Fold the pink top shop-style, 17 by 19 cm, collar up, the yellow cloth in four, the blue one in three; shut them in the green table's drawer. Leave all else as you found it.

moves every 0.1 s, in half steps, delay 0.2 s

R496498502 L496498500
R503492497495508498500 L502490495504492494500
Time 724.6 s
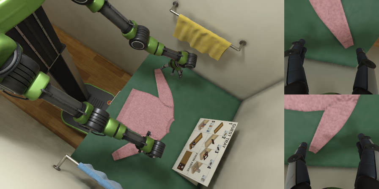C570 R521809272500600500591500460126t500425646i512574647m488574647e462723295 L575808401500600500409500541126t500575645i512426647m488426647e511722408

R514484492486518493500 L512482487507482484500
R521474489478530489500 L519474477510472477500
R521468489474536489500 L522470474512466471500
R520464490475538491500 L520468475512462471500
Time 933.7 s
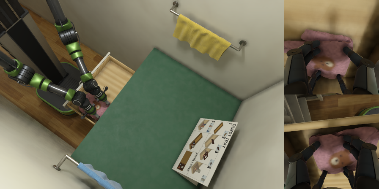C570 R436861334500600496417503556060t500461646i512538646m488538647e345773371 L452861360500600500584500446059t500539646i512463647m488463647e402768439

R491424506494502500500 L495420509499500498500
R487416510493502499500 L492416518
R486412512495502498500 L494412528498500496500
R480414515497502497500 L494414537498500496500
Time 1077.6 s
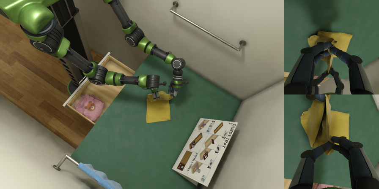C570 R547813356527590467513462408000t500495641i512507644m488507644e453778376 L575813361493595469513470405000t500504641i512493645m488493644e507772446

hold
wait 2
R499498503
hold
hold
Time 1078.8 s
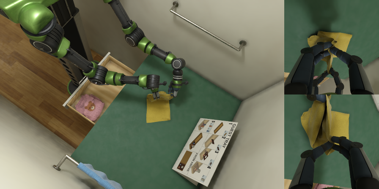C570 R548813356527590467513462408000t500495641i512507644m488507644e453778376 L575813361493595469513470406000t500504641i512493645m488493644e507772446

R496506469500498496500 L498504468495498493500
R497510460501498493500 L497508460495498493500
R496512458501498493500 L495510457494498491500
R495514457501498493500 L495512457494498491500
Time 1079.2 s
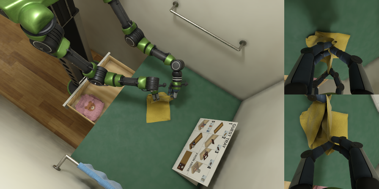C570 R548813354529590467513463408000t500495641i512507644m488507644e452778375 L575813358495594468513468406000t500504641i512493645m488493644e507772445

R495516457501496491500 L495514457494496491500
R495518457501496491500 L495516457494496491500
R494522459 L496520458494496491500
R494524459500498494500 L497522460494498491500
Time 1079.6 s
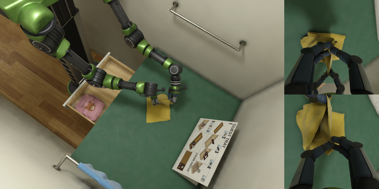C570 R547816347533589468512463408000t500495641i512507644m488507644e450779372 L575816351499594465513465407000t500504641i512493645m488493644e506771442

R495526461501498493500 L495524461494498490500
R495528461501496491500 L495526461494496490500
R496528463501496491500 L496530463494496491500
R496530465 L496532465494496491500
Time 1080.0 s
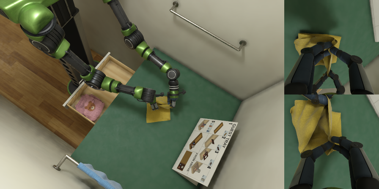C570 R547819340537588469512463408000t500495641i512507644m488507644e448779370 L574819343504592462513462408000t500504641i512493645m488493644e506769439

R495532467500498494500 L496532469495498493500
R497532471500498496500 L497534471495498493500
R498534473500498496500 L497534471495498493500
R498534475500498496500 L496536474
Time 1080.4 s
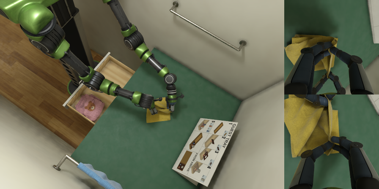C570 R547825333541586471513463408000t500495641i512507644m488507644e447780368 L574825336510591459512458410000t500504641i512493645m488493644e506767436

R497534477 L497534477496498495500
R497530482500500496500 L498530484
R497522488 L498522490498498496500
R496514495 L497514497
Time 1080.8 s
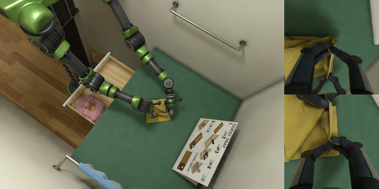C570 R547830329544585471513463408000t500495641i512507644m488507644e446780366 L574831332513590457512456411000t500504641i512493645m488493644e508763431

R497506499
hold
hold
R498498501
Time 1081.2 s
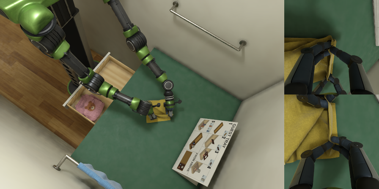C570 R546834326545585471512463408000t500495641i512507644m488507644e446780365 L574835330515589457512455411000t500504641i512493645m488493644e509759428

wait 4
L496494506
hold
hold
hold
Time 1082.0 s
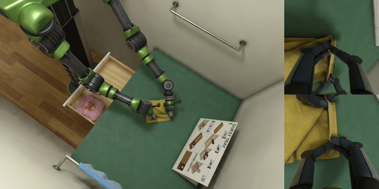C570 R546835326545585471512463408000t500495641i512507644m488507644e446780365 L574835330515589457512455412000t500504641i512493645m488493644e509759428

hold
R498498501t500513493i500488495m500488495 L496496502t500487494i500513494m500513495
R499498498t500504498i500495498m500496498 L498494501t500496499i500506498m500506498
R498496496t500493503i500504502m500505502 L497494499t500507503i500497501m500496501
R500496496t500487504i500509502m500509502 L499494498t500513505i500492502m500492502
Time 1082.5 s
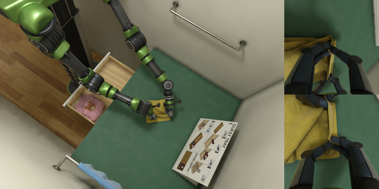C570 R546835326545585471512463408000t500495641i512507644m488507644e446780365 L574835330515589457512455412000t500504641i512492645m488492645e509760429

R498496496t500485504i500511502m500511502 L497494499t500515504i500490501m500490501
R500496496t500490503i500508502m500508502 L497492499t500510502i500493501m500493501
R498496496t500495501i500505501m500505501 L497494499i500495500m500495500
R500494494 L497494499
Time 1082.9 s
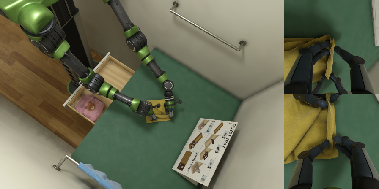C570 R547834325545585471512463408012t500485645i512514646m488514646e446779365 L574834329515589457512455412011t500515645i512487646m488486646e510758427

R500496489 L498490496
R501496482 L498488494
R502496480 L499484492
R504496477 L499484492
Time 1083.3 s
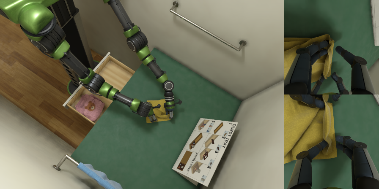C570 R547834324545585471512463408022t500480646i512519647m488519647e447779364 L574834328515589457512455412020t500519645i512482646m488482646e510757426

R504496477 L499484492
R502494478 L497484493
R498494484 L497484497
R497490493m500501500 L496488502
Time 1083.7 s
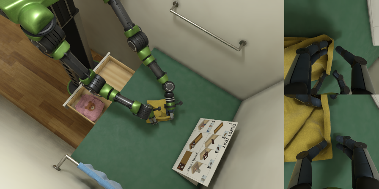C570 R547834320545585471512463408022t500480646i512519647m488519647e448777362 L575832326515589457512455412020t500519645i512482646m488482646e511754424

R496484500500498500500 L496486506
R494476502502498499500 L497484508503500501500t500501500i500499500
R491470504503500501500 L497478510503500503500
R487464505504500500500t500499500i500501500 L500474511505502502500
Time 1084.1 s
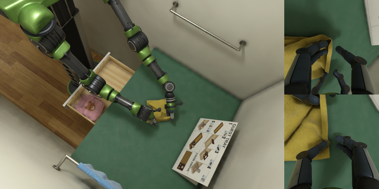C570 R547832318545585472513463408023t500480646i512519647m488520647e449777361 L575830325515589457512455411020t500519645i512482646m488482646e511754424

R483462507 L499472513506502504500
R480462508504500500500 L500470515508502503500m500499500
R475468512 L500470515509500505500
R471474518505500502500m500501500 L500472517509500505500
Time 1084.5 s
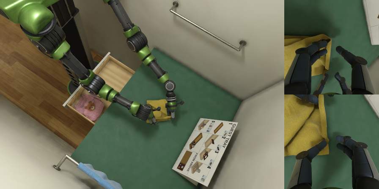C570 R545827319545585474513465407024t500479646i512520647m488520647e448777361 L575827326513591459512458410022t500520645i512481646m488482646e510756426

R467480526 L499476518509500505500
R467482531503500503500 L498480520510502504500t500501500i500499500
R466486538503502503500 L496484521510502504500m500499500
R464486543503502503500t500499500i500501500 L493486525510502504500
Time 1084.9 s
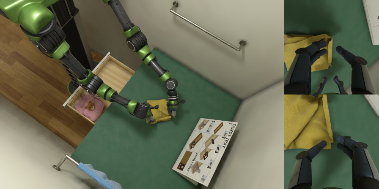C570 R541822322544586476513467406024t500479646i512520647m488520647e445779362 L575823329510593464513463408022t500520645i512481646m488481646e510758427

R461488548503502503500 L490486528510500504500
R463488552503500503500 L488486529512500504500
R464490554503500503500 L486488529512500504500
R464492554503500503500m500501500 L484490530512502504500t500501500i500499500m500499500
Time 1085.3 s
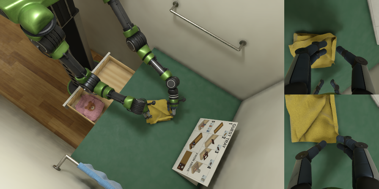C570 R535821329543587477512469406026t500478646i512520647m488521647e440783366 L574821333507595470513469406024t500521645i512480646m488480646e509760429

R465494553503500503500 L484492530513502505500
R467496552505500502500 L484492530513500505500
R469496551 L484494530511500506500
R472498548t500499500i500501500 L482494529510500504500t500501500
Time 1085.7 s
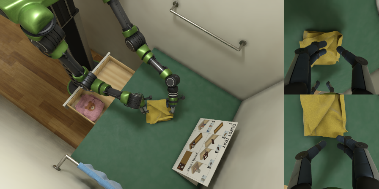C570 R529819337541589479513471405026t500478646i512521647m488521647e434786370 L572820337505597477513476404025t500522645i512479646m488479646e508762430

R473498550503500501500 L483496526512500504500
R475500549 L482498525512500502500
R475500551503500501500 L482502525512500502500
R477502550m500501500 L482504525512500502500i500499500m500499500
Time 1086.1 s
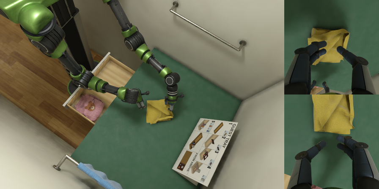C570 R524819346541589480513473405027t500477646i512521647m488521647e429788374 L570819342503599483514483402026t500523646i512479646m488479646e506764432

R478502552 L483506522512500502500
R480504551502500499500 L483508522512500502500
R481504553 L480510521512500502500
R483506552503500501500t500499500i500501500 L480512521512500502500t500501500i500499500m500499500
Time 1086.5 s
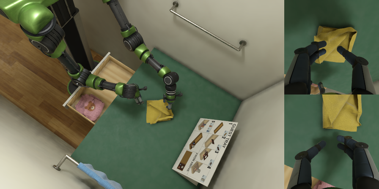C570 R521820354540589481513474404028t500477646i512521647m488522647e424790378 L567820346502599490514489402027t500523646i512478647m488478646e505766433

R484506550503500501500 L482512518512500502500
R487506542 L483512518510500503500
R489504537 L486510512507500501500
R492504529m500501500 L489508511506500500500
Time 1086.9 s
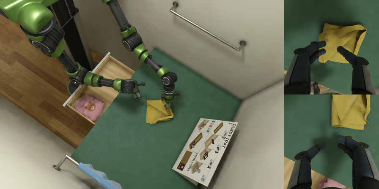C570 R518821362540590482513475404029t500476646i512522647m488522647e420791381 L564822349501600496514496401029t500523646i512478647m488478646e503767433

R494502522 L492504507504500500500
R495502515 L493502505
hold
hold
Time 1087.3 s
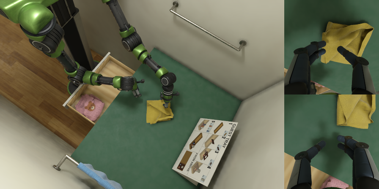C570 R517822367540590482513475404030t500476646i512522647m488523647e418791382 L563824351500600500514500401029t500524646i512478647m488477646e502768433

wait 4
L500500500
hold
hold
hold
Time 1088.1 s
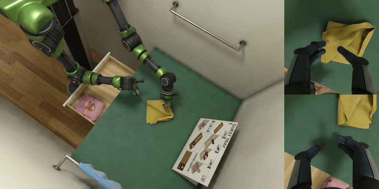C570 R517822367540590482513475404030t500476646i512522647m488523647e417792383 L562824351500600500514500401029t500524646i512478647m488477646e502768433

hold
L499498503500504500500m500501500
L499498503502508499500t500499500m500499500
L500500500501514497500t500496499i500503500m500502500
L500502500501522497500t500498500i500502500m500502500
L500504500501528497500t500495499i500504499m500504499
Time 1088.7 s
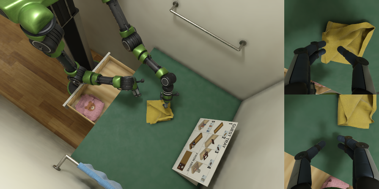C570 R517822367540590482513475404030t500476646i512522647m488523647e417792383 L562824351500600500513500401029t500524646i512478647m488478646e503768433

L500506500501532497500t500499500i500501500m500502500
L502510499500534496500t500497499i500503499m500502499
L502512499500534496500t500501501i500500501m500500501
L500516500501534497500
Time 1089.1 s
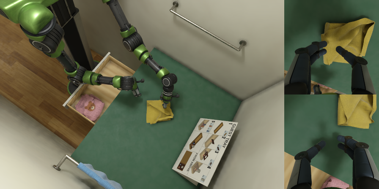C570 R517822367540590482513475404030t500476646i512522647m488523647e417792383 L563825350501600501498501400022t500519645i512480646m488480646e504766432

L500518500501534497500
L498520501501534497500t500501500
L500520500500534496500
L499524503501530497500
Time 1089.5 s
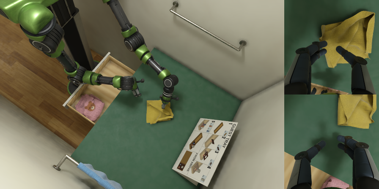C570 R517822367540590482513475404030t500476646i512522647m488523647e417792383 L563828350503600501481502402023t500520646i512480647m488480647e506763430

L499526503501524497500
L499532503
L497536503500508500500
L498530501
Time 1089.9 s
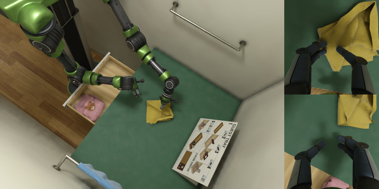C570 R517822367540590482513475404030t500476646i512522647m488523647e417792383 L563832350506600501462503408024t500521646i512480647m488480647e509759428

L497522503
hold
L497506503
Li500500499
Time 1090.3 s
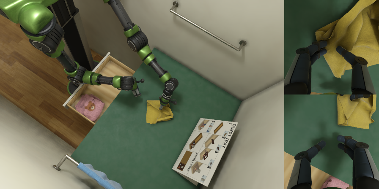C570 R517822367540590482513475404030t500476646i512522647m488523647e417792383 L563837350506600501458503409024t500521645i512480647m488480647e511756426

hold
hold
hold
Lt500499500m500501500
Lt500495498i500503499m500505498
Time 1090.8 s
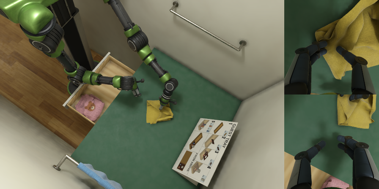C570 R517822367540590482513475404030t500476646i512522647m488523647e417792383 L564838350506600501458503409023t500521645i512480646m488481647e511755426

Lt500490496i500507498m500508497
Lt500489496i500509498m500510497
Lt500488496i500510497m500510497
L497500503t500490496i500509497m500509497
Lt500492497i500507498m500508498
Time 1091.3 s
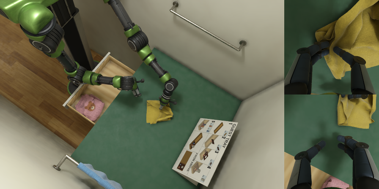C570 R517822367540590482513475404030t500476646i512522647m488523647e417792383 L563838350506600501458503409007t500511642i512487644m488488644e511755426

Lt500495499i500505499m500505499
Lt500494498i500505499m500506498
L500500504m500506498
Lt500491496i500508497m500509497
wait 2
Lt500486493i500511495m500512495
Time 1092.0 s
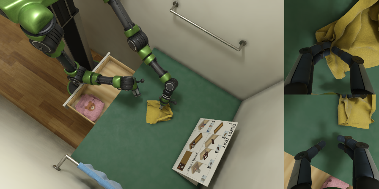C570 R517822367540590482513475404030t500476646i512522647m488523647e417792383 L564839350506600501458503409000t500508642i512491644m488491644e511755426

L498500505t500484492i500512495m500514494
Li500513495
hold
Lt500483492
Lt500483491i500513494m500514494
L498500505m500515494
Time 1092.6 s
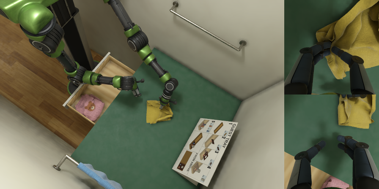C570 R517822367540590482513475404030t500476646i512522647m488523647e417792383 L564838350506600501458503409000t500508642i512491644m488491644e511756426

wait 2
Lm500515493
Li500514494
hold
L497500503499500498500
L497496503
L496490502t500482491
L496484500499500498500
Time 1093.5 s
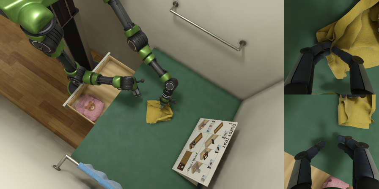C570 R517822367540590482513475404030t500476646i512522647m488523647e417792383 L564838351506600501459503409000t500508642i512492644m488492645e511756427

L494478496498500496500
L494476496
L494476496498500496500
L496476495497500497500
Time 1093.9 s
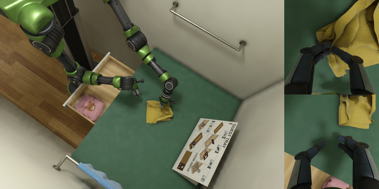C570 R517822367540590482513475404030t500476646i512522647m488523647e417792383 L563837350507600500459503409000t500508642i512492644m488492645e510758428

L495476493497500497500
L496476495497500497500
L496478495498500496500
L497482497
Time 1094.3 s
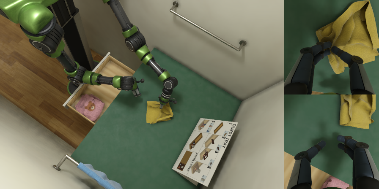C570 R517822367540590482513475404030t500476646i512522647m488523647e417792383 L563832349509600499459502409000t500508642i512492644m488492645e508761429

L496488500499500498500
hold
hold
L498498501
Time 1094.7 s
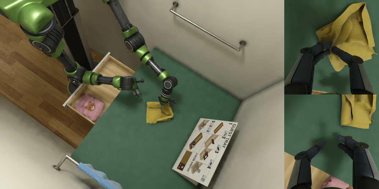C570 R517822367540590482513475404030t500476646i512522647m488523647e417792383 L562830348510599498459502409000t500508642i512492644m488492645e507762429

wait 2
L497498499
L496496495499498498500
L494494490497496497500
L491492484496496495500
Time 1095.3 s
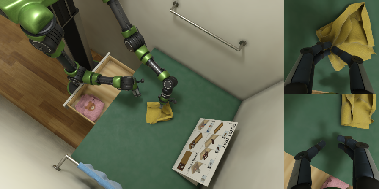C570 R517822367540590482513475404030t500476646i512522647m488523647e417792383 L562830348510599498459502409000t500508642i512492644m488492645e506762429

L487490479495494493500
L488490477495494493500
L488490477495494493500
L488490477495494493500
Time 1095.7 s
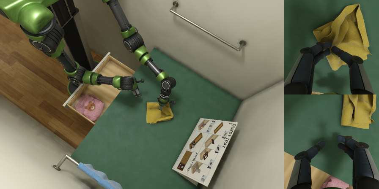C570 R517822367540590482513475404030t500476646i512522647m488523647e417792383 L561829345513599496461502408000t500508642i512492644m488492645e505763429

L488490477495494493500
L488490477495494493500
L488490477495494493500
L489490479496494495500
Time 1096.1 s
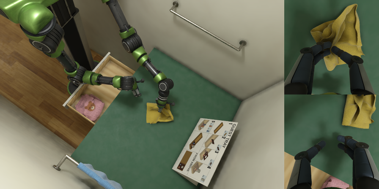C570 R517822367540590482513475404030t500476646i512522647m488523647e417792383 L560828341517598494465501406000t500508642i512492644m488492645e503764428

L491492482496494495500
L493494488
L495496493
hold
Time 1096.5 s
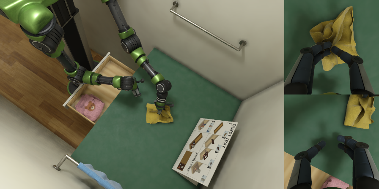C570 R517822367540590482513475404030t500476646i512522647m488523647e417792383 L558826337520598493468499405000t500508642i512492644m488492645e501764427

hold
hold
L500498506
L502498510500502500500
L505500517501504502500
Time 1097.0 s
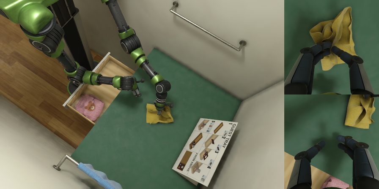C570 R517822367540590482513475404030t500476646i512522647m488523647e417792383 L558826336520598492468499405000t500508642i512492644m488492645e500764427

L506502526502506504500
L510504530504506505500
L510506535505506507500
L512508534505508507500
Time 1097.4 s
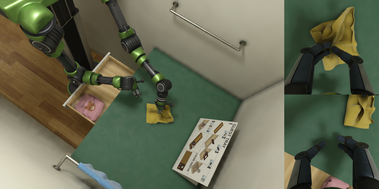C570 R517822367540590482513475404030t500476646i512522647m488523647e417792383 L559827339519598493466499406000t500508642i512492644m488492645e501765428

L512510534505508507500
L511512532505508507500
L511512532505508507500
L511514532505506507500
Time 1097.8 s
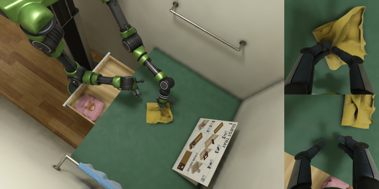C570 R517822367540590482513475404030t500476646i512522647m488523647e417792383 L561828344515599495462501407000t500508642i512492644m488492645e503765429

L510516530505504507500
L509518529505502507500
L511518528505502507500
L511520526505502507500
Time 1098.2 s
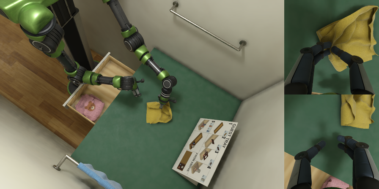C570 R517822367540590482513475404030t500476646i512522647m488523647e417792383 L563831349511599497459502409000t500508642i512492644m488492645e506764431

L509520522505500507500
L505518517
L503512512502500504500
L501504508t500488494i500509496m500510495
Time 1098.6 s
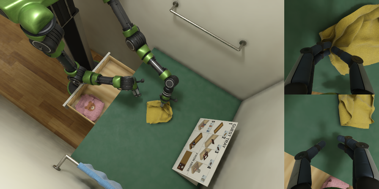C570 R517822367540590482513475404030t500476646i512522647m488523647e417792383 L565835353507600500459503409000t500508642i512492644m488492645e509762431

Lt500501500i500499500m500500499
Lt500509503i500492502m500492502
L499496503t500511503i500491502m500491502
Lt500512503i500490502m500489502
